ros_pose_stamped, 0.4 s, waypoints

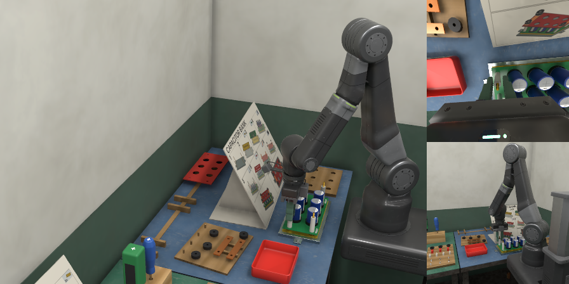R 334 113 851, 0 0 -100, 0 -100 0, 22. Base. Camera 108 1512 1766, 29 -85 -43, -94 -33 2
pose: {position: {x: 0.3344, y: 0.1125, z: 0.8513}, orientation: {x: 1.000, y: 0.001, z: -0.001, w: 0.001}}
gripper: {position: 0.0215}
base: {forward: 0.0000, left: 0.0000, turn_left: 0.000}

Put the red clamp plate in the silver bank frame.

pose: {position: {x: 0.3349, y: 0.1121, z: 0.8771}, orientation: {x: 1.000, y: 0.001, z: 0.002, w: -0.001}}
gripper: {position: 0.0435}
base: {forward: 0.0007, left: -0.0006, turn_left: 0.000}
